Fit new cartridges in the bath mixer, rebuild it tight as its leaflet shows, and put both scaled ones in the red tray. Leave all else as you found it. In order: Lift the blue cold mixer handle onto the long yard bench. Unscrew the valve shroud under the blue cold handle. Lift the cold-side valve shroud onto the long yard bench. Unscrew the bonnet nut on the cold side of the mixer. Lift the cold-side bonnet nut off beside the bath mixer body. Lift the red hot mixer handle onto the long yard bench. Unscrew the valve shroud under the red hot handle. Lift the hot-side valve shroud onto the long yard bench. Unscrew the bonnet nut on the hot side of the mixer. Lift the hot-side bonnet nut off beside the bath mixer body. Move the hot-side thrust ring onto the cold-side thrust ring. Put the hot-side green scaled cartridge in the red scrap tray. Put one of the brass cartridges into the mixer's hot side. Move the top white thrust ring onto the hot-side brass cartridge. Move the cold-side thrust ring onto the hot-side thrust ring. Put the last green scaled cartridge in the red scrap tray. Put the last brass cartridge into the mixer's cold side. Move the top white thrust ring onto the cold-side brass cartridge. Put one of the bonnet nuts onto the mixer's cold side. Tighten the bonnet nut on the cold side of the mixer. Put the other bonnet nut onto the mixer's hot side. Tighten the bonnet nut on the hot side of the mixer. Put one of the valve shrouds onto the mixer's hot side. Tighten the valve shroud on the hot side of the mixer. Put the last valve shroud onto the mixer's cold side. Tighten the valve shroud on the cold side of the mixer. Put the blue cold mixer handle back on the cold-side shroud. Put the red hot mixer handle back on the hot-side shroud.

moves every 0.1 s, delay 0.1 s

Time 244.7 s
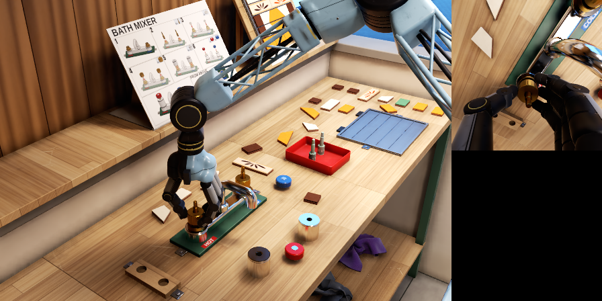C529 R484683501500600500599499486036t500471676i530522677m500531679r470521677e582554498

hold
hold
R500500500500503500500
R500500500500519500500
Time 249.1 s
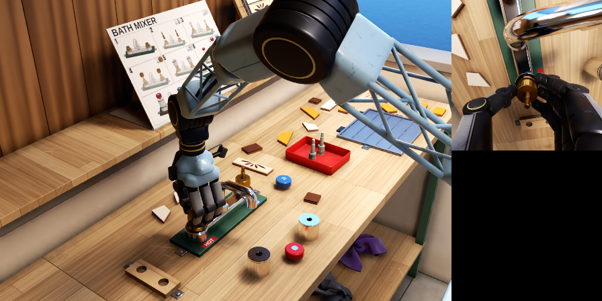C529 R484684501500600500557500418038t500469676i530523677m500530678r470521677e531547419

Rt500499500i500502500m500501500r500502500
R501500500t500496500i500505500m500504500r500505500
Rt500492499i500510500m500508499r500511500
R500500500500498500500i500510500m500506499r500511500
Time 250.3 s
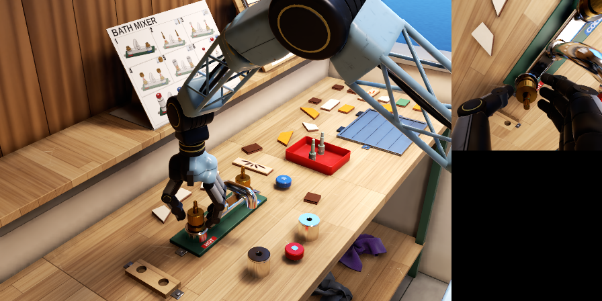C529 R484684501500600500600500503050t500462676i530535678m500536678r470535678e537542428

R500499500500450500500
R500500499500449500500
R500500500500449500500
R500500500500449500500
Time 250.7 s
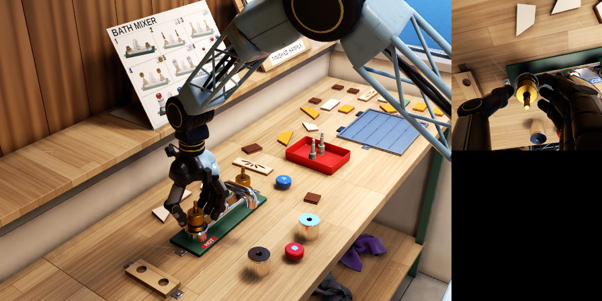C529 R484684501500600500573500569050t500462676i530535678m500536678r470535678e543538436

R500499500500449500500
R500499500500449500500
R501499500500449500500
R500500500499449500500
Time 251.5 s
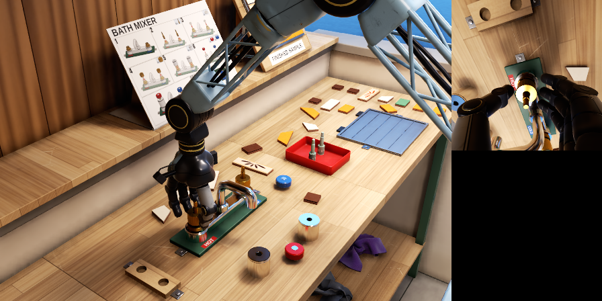C529 R484684501500600500437500578050t500462676i530535678m500536678r470535678e554535453

R501500501500449500500
R500500500500449500500
R500500500500449500500
R500500500500449500500
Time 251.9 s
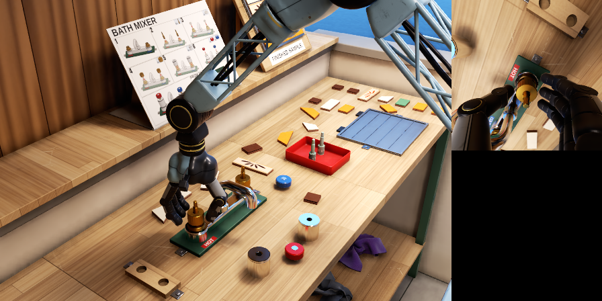C529 R484684501500600500401500514050t500462676i530535678m500536678r470535678e559535461

R500500500500449500500
R500500500500449500500
R501500500500449500500
R501500500500449499500
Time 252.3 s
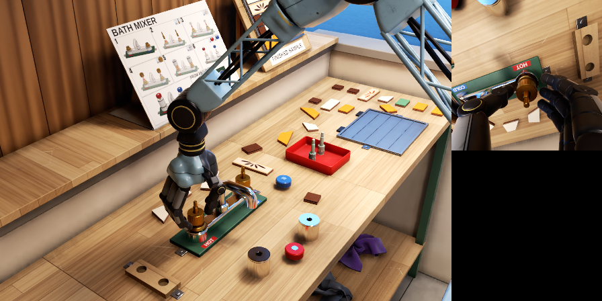C529 R484684501500600501418500443050t500462676i530535678m500536678r470535678e565537469

R500500500500449500500
R499500500500449500500
R500500500500450500500
R500500500500451500500
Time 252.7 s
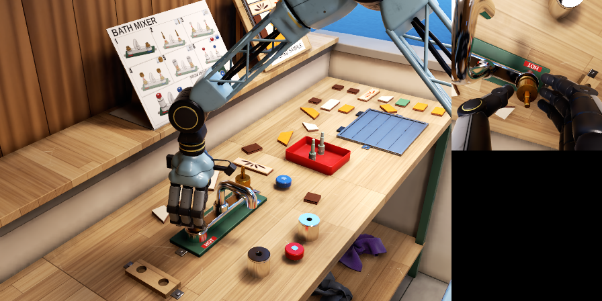C529 R484684501500600500478500402050t500462676i530535678m500536678r470535678e570540478

R500500500500451500500
R501500500500451500500
R500500500500451500500
R501501500500451500500
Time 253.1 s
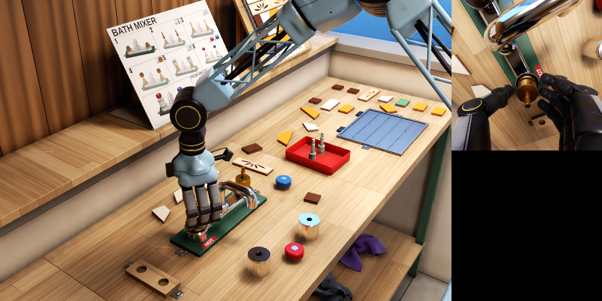C529 R484684501500600500547500412050t500462676i530535678m500536678r470535678e576544486

R500500500500451500500t500503500i500499500m500498500r500499500
R500500500500452500500t500506500i500495500m500495500r500495500
R499500500500453500500t500509500i500492500m500491500r500492500
R500501500500465500500t500505500i500491500m500495500r500491500
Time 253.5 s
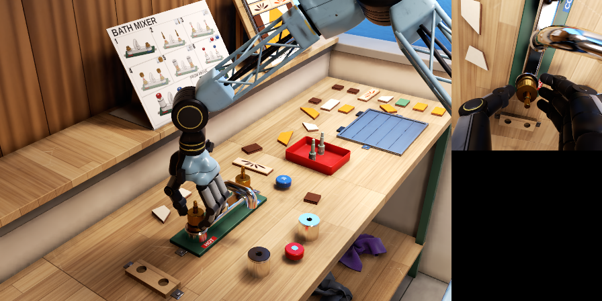C529 R484684501500600500593500464044t500466676i530532678m500533678r470532678e580549494

R500500500500483500500t500505500i500496500m500495500r500496500
Rt500501500i500496501m500501500r500497501
Rt500509498i500498500m500496499r500498500
Rt500517494i500494498m500491497r500494498
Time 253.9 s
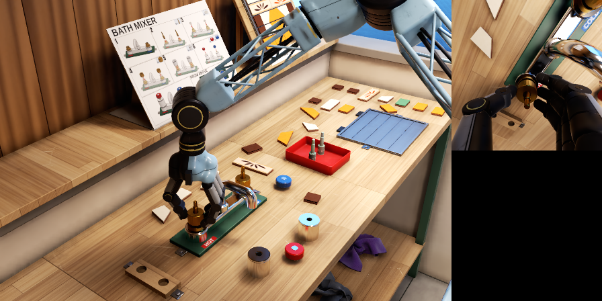C529 R484684501500600500599500487038t500469676i530526678m500530678r470526678e582552497

R501500500500512500500t500520493i500493497m500489497r500493497
R501500499500531500500t500517494i500495498r500495498
R502499499500544500500m500488497
R502499499500549500500t500514495e491487484
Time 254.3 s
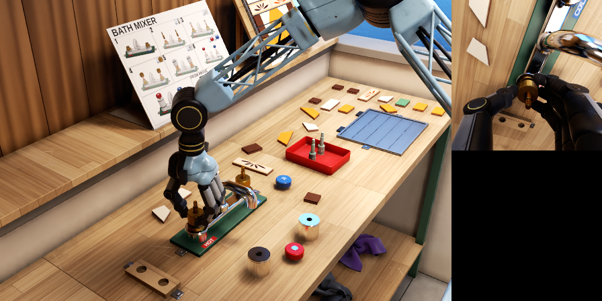C529 R484684501500600500588500452034t500472675i530519676m500530678r470519675e580549493

R502499499500550500500t500513496i500500501m500489498r500500501
R501499499500550500500i500501501
R501499499500550500500t500512497
R501499499500550500500t500511497m500490498r500501500
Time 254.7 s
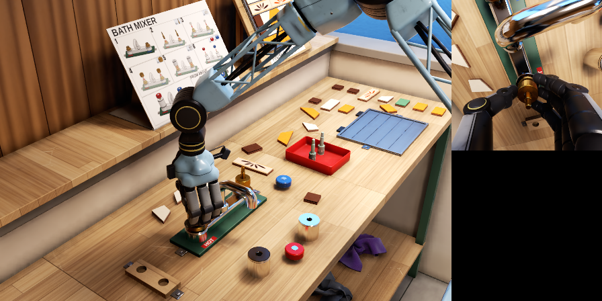C529 R484684501500600500535500406034t500472675i530520676m500530678r470520676e575544486

R500499498500550500500t500510497i500501500
R500500498500551500500t500509497i500502500r500502500
R500500499500551500500t500508498m500491498
R500500499500552500500
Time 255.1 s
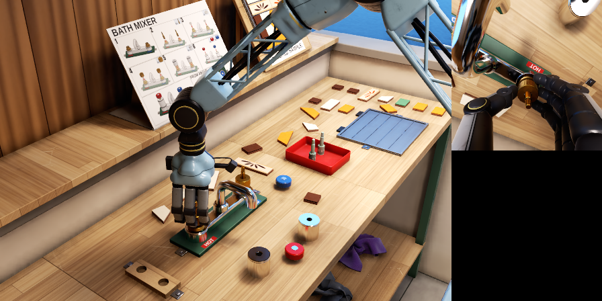C529 R484684501500600500473500404035t500472676i530521676m500530678r470521676e571541480

R499499499500552500500
R499500499500552500500
R499500499500552500500
R499500499500552500500t500509497
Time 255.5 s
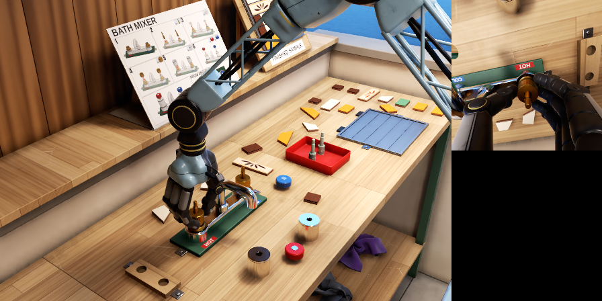C529 R485684501500600500415500447035t500472676i530522676m500530678r470522676e566538471

R498500499500552500500
R498500500500552500500
R498500500501552500500
R498500500501553500500m500491498
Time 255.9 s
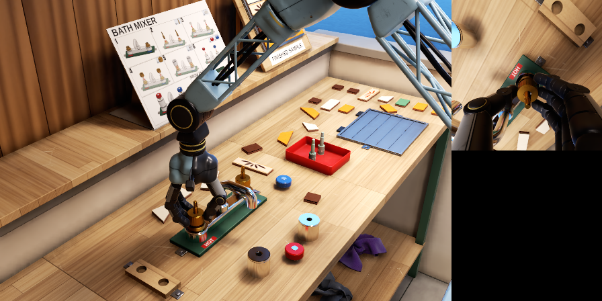C529 R485684501500600499402501518035t500472676i530522676m500530678r470522676e560536463

R498500500500553500500t500510497
R498500500500552501500
R498500501500552500500
R499500501500552500500
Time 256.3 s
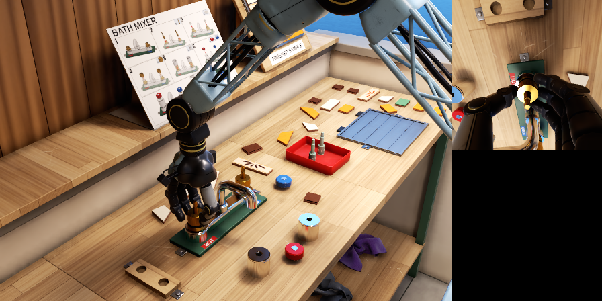C529 R485684501500600499441500580034t500472676i530522676m500530678r470522676e555535454

R499500501500552500500
R499500501501552500500
R499500502501552500500
R499500502500552500500
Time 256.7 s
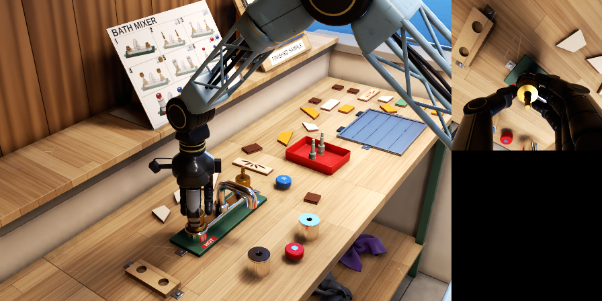C529 R484684500500600500511500599035t500472676i530522676m500530678r470522676e549536445

R500500502500553500500
R500500502500553500500
R500500502500552500500
R501500502500552500500
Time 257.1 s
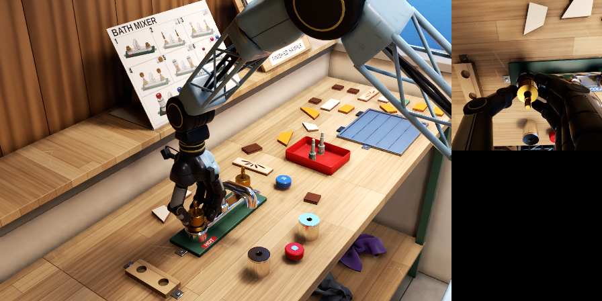C529 R484684500500600499576501565035t500472676i530522676m500530678r470522676e543538437

R501500502500551499500
R501500501500551499500
R502501501500550499500
R502501501500550500500
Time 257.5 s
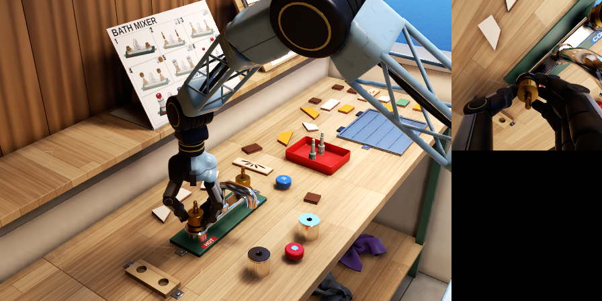C529 R484684501500600500600500498035t500472676i530522676m500530678r470522676e538541429

R502500501500550500500t500508498m500493498
R502500500500550499500t500503499m500497499
R502501500500550499500t500500499m500501500
R502501500500541500500t500500499i500501500r500501500
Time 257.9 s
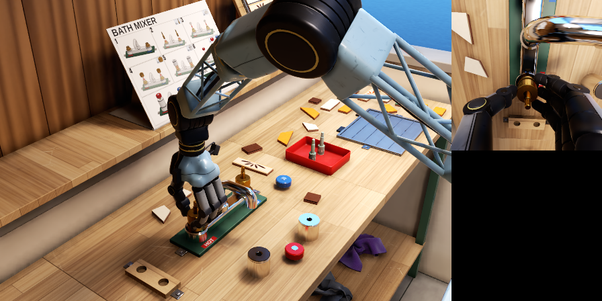C529 R484684501500600500574500433036t500471676i530522676m500530678r470522676e532546421

R502500500500522500500t500499500i500502500m500501500r500502500
R501500501i500502500m500502500
R500500500500501500500t500499500i500503500m500503500r500503500
Rt500495500i500508501m500506500r500508501
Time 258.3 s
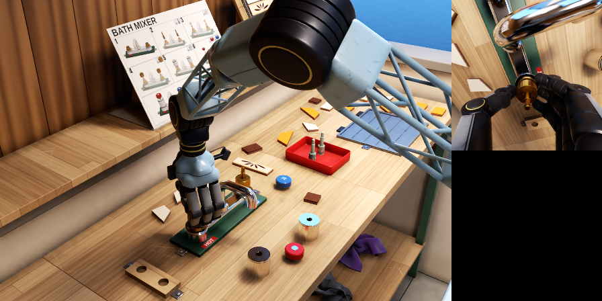C529 R484684501500600500552500415040t500468676i530524676m500532678r470524677e530549417

Rt500492500i500510501r500510501
Rt500494500i500509501m500503500r500509501
R500500500500489500500t500497500m500500499
R501500500500470500500
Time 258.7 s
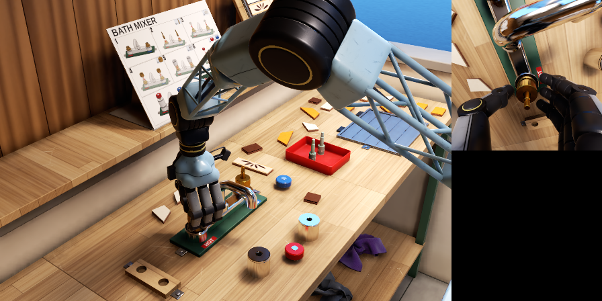C529 R484684501500600500553500415051t500462676i530533678m500537679r470533678e530549417

R501500501500456500500m500499500
R500499501500451500500r500501500
R500499500501451500500
R500499500501451500500
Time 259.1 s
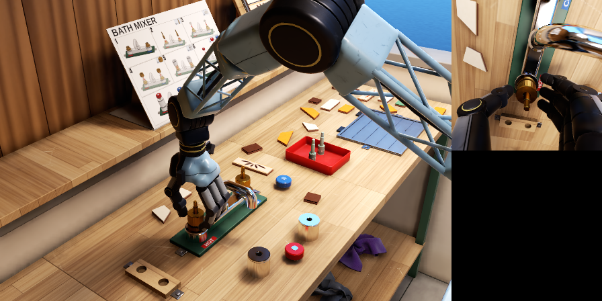C529 R484684501500600500593500462050t500462676i530535678m500536678r470535678e533545423

R500499500500451500500
R500500500500451500500
R500500500500450500500
R500500500500449500500
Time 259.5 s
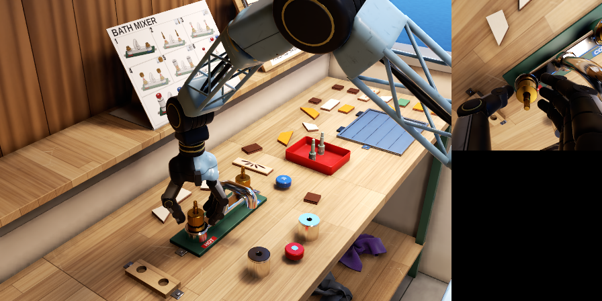C529 R484684501500600500595500532050t500462676i530535678m500536678r470535678e539540430

R500499500499449500500
R500499500499449500500
R500499500500449501500
R500499500500449501500
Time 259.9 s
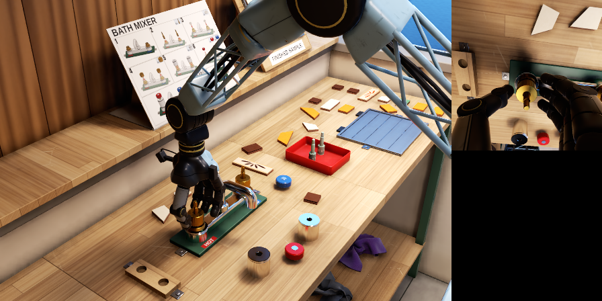C529 R484684501500600500547500588050t500462676i530535678m500536678r470535678e544538439

R501500500500449500500
R500500500500449500500
R500500500500449500500
R501499500500449500500
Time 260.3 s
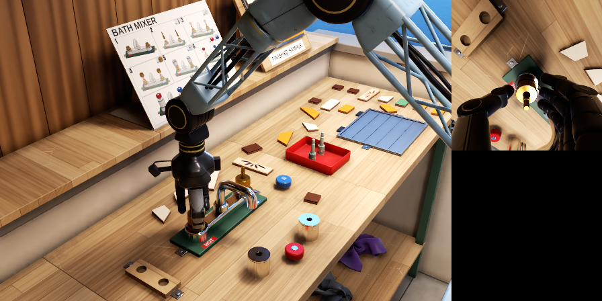C529 R484684501500600500475500597050t500462676i530535678m500536678r470535678e550536447

R501500500500449500500
R500500500500449500500
R500500500500449500500
R500499500499449500500
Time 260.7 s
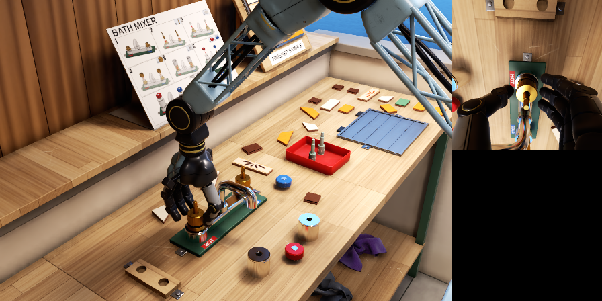C529 R484684501500600501416500554050t500462676i530535678m500536678r470535678e556535455

R501500501500449500500
R500500501500449500500
R500500500500449500500
R500500500500449500500
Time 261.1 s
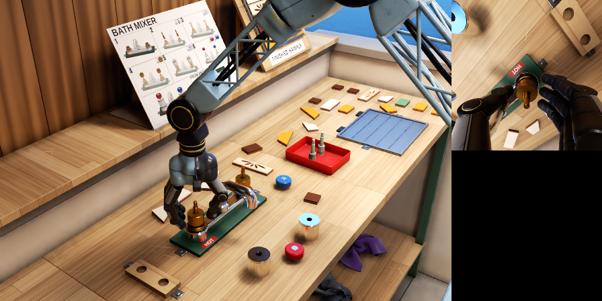C529 R484684501500600500402500483050t500462676i530535678m500536678r470535678e561536464

R501500500500449500500
R500500500500449500500
R500500500500449500500
R500500500500449500500
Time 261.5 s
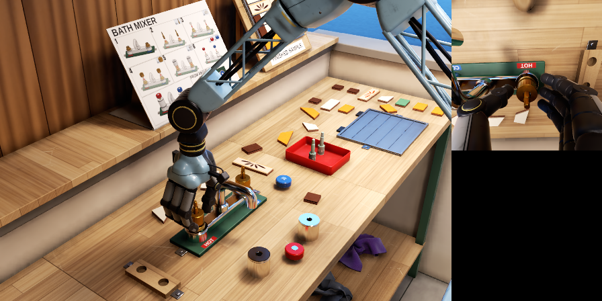C529 R484684501500600500439500420050t500462676i530535678m500536678r470535678e567538473

R500500500500450500500
R500500500500451500500
R500500500500451500500
R500500500500451500500
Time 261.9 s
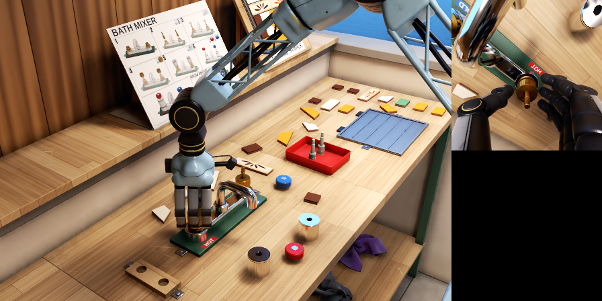C529 R484684501500600500508500400050t500462676i530535678m500536678r470535678e572542481

R500500500500451500500
R500500500500451500500
R500500500500451500500t500502500i500499501m500498500e513515521
R501500500500452500500t500505500i500496501m500495500r500496501
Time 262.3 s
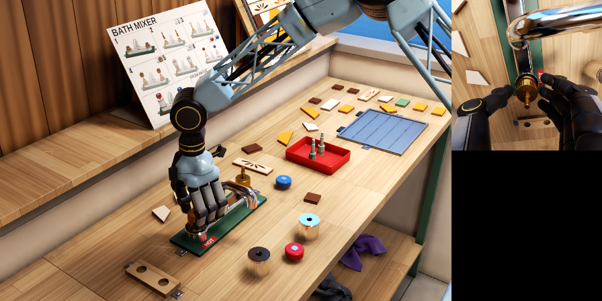C529 R484684501500600500571500430050t500462676i530535678m500536678r470535678e577546489

R500501501500453500500t500508500i500492500m500492500r500492500
R500500500500460500500t500511500i500490500m500490500r500489500
R500500500500477500500t500512500i500489500m500489500r500489500
R500500500t500503499i500499500m500498499r500500499
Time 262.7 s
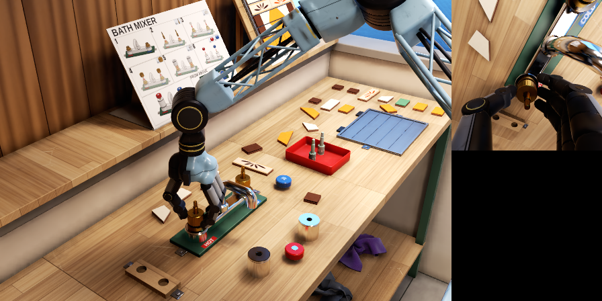C529 R484684501500600500599500484036t500469676i530526678m500529679r470526678e582552497

Rt500510496i500498498m500494497r500499499
Rt500518493i500495497m500489496r500496498
R501500500500507501500t500520492i500493497m500487496r500493498
R501500500500525501500t500521493i500492498m500484496r500491498
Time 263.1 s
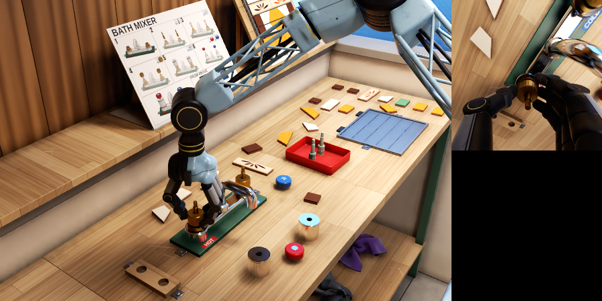C529 R484684501500600500599500486034t500472675i530521676m500530678r470522677e582553497

R502499499500541500500t500520493m500483496
R502499499500548500500t500520493
R502499499500550500500
R501499499500550500500m500482495
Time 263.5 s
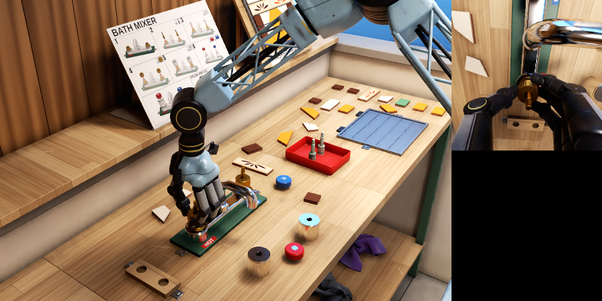C529 R484684501500600500576500435034t500473675i530515675m500530678r470515675e579548492

R501499499500550500500
R501499498500550500500
R501499498500551500500e490489481
R500499498500551500500
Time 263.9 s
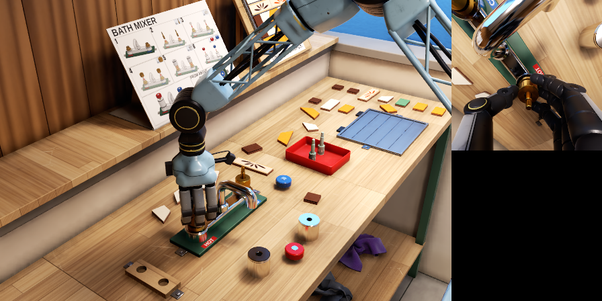C529 R484684501500600500515500401034t500473675i530515675m500530679r470515675e574543484

R500499498500551501500
R499499498501551500500
R499499498501552500500
R498499498500552500500
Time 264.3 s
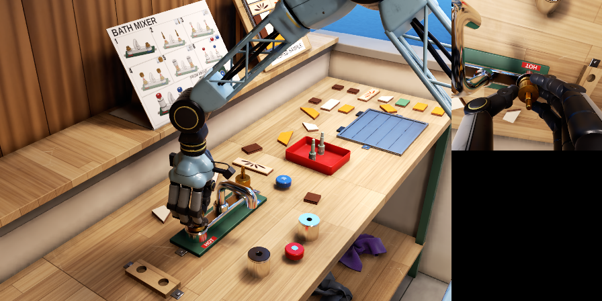C529 R485684501500600500445500416034t500474675i530515675m500531679r470515675e569540476

R498499499500552500500
R497499499500552500500
R497499499501553500500
R497499500501553500500
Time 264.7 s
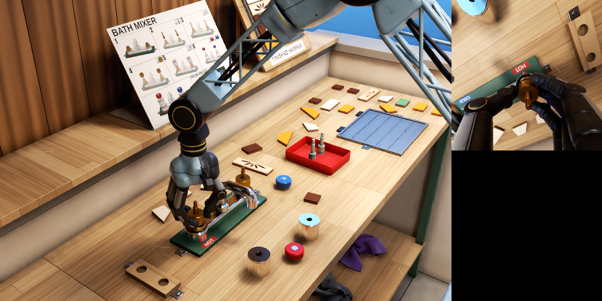C529 R485684501500600499403500476034t500474675i530515675m500531679r470515675e564537468

R497499500500552500500
R497499501500552500500
R497499501500553500500
R497499501501554500500
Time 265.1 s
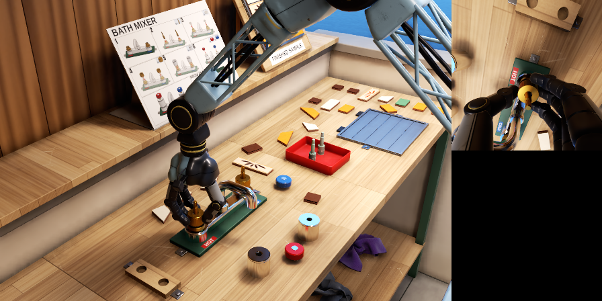C529 R485684500500600499412500548034t500473675i530515675m500531679r470515675e558536459

R498499502501554500500
R498499502500554500500
R499500503500553500500
R499500503500553500500
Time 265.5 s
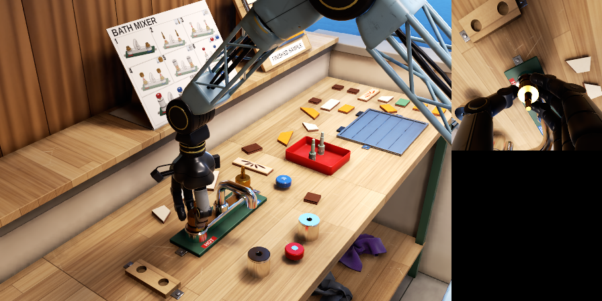C529 R484684500500600500479500598034t500474675i530515675m500531679r470515675e551536448

R500499503500553500500
R500500503500553500500
R501500503500552500500
R501500502500552500500
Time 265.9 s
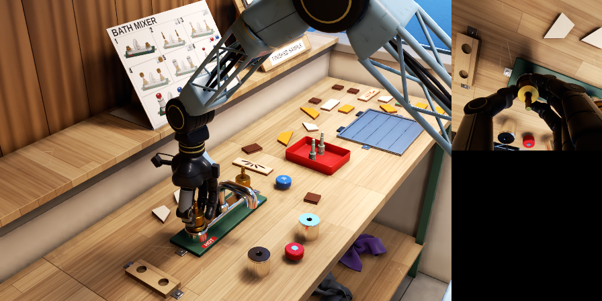C529 R484684500500600500543500590034t500474675i530515675m500531679r470515675e546537441

R502500502500553500500
R502500502499553499500
R502500502499553500500
R503500501500553500500
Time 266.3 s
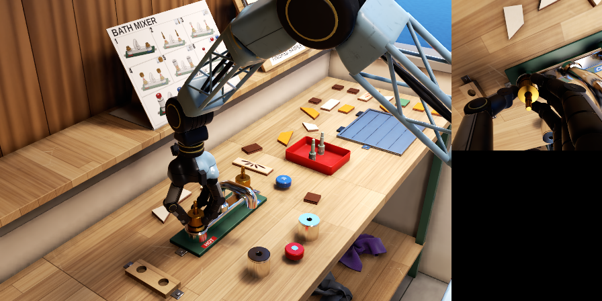C529 R483684501500600500593500537034t500474675i530515675m500531679r470515675e540540433

R503500501500552500500
R503500501500551499500
R503500501500551500500
R503500501500551500500
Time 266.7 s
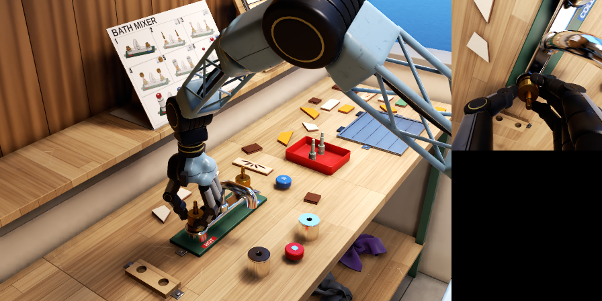C529 R483684501500600500594500466034t500474675i530515675m500531679r470515675e535544425

R503500501500552500500
R505500502500544499500
R505500500500526500500m500480494
R503500499
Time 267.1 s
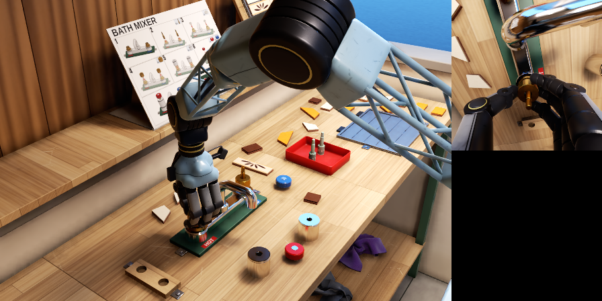C529 R484684501500600500555500417033t500473675i530514675m500530679r470515675e530549418

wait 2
Rt500511497m500488497
Rt500502500m500498500
Rt500499500m500501500r500501500e497503495
R502500499i500501500
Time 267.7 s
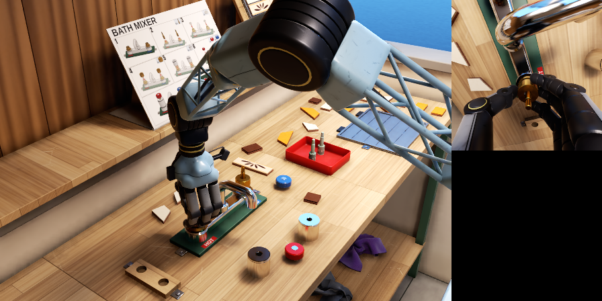C529 R484684501500600500553501415035t500472676i530514675m500530679r470515675e530549417

Rt500501499i500502500m500501500r500502500
Rt500501499i500502500m500502500r500502500
Rt500498499i500505500m500504500r500505500
Rt500494500i500513502m500506500r500513502
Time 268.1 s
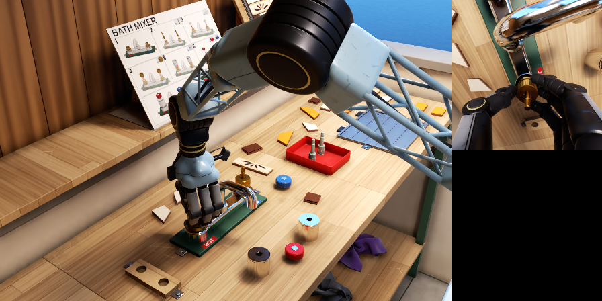C529 R484684501500600501552501415039t500470676i530516675m500532679r470517675e529550416

Rt500493500i500514503m500504500r500514503
Rt500494500i500512502m500501499r500511502
Rt500498500i500507501m500498499r500506501
Rt500501500i500504501m500497499
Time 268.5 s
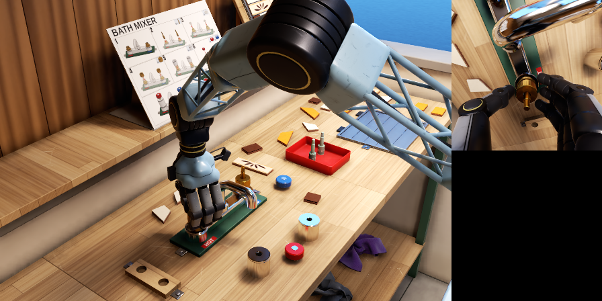C529 R484684501500600500552501415049t500464676i530529677m500537679r470530677e529550415

Rm500498500
hold
Rr500501500
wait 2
R500492500500490500500t500497500i500503500m500503500r500504500
R500484500500479500500t500493500i500507500m500506500r500507500
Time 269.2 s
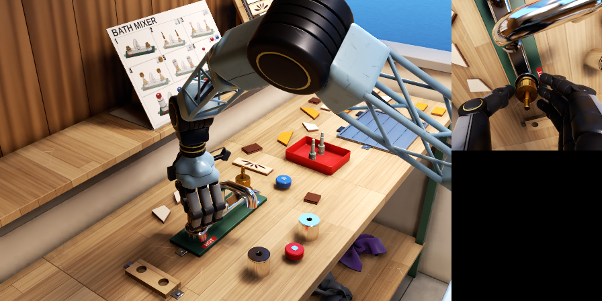C529 R484684501500600500552501415046t500464676i530533678m500534678r470533678e529550415

R501475501500470500500i500507500m500506500
R500471500500464500500
R500470500500460500500
R502470499500459500500
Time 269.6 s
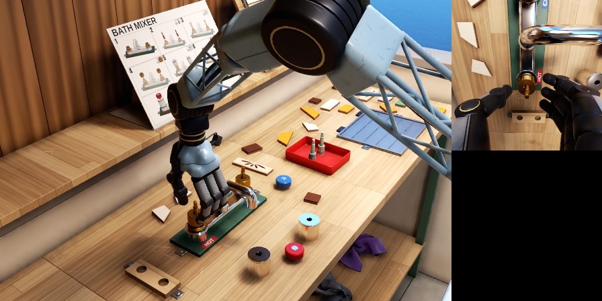C529 R484675501500600500581501442058t500458676i530540678m500539678r470539678e535542418

R510475492500457500500
R520481485500454500500
R527488480500452500500
R529493479500451499500
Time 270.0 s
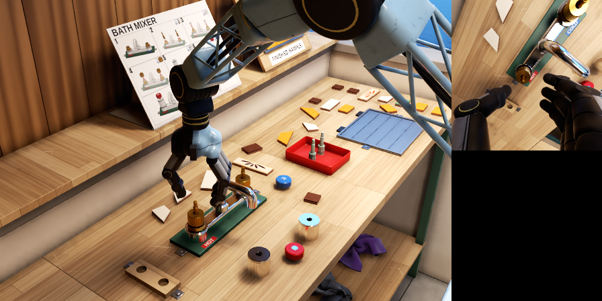C529 R488665498499600500600501501059t500458676i530540678m500540678r470540678e546531421

R529497478500451499500
R529501477500451500500
R530503477500450500500
R531507477500450499500
